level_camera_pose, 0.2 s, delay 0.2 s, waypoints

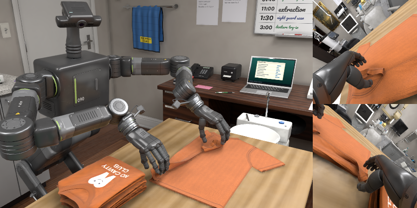R -11 505 797, 17 98 -12, 80 -21 -56, 59, tips 15 10 124, 21 84 126, 4 84 125, -13 85 121, -28 87 110. L 211 503 973, 16 98 -12, -81 20 56, 60, tips 15 -9 124, 21 -84 126, 4 -84 125, -12 -85 122, -27 -87 109. Base. Camera 543, -1 34 94, 100 2 0
R497626449517598488580479444059t500500500i500500500m500500500r500500500l500500500 L553626493516598488419520556060t500500500i500500500m500500500r500500500l500500500 B500500500

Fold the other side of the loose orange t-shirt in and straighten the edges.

R498628449517598488580479444060t500499500 L554627493517598488419520556060r500501500 B499501500
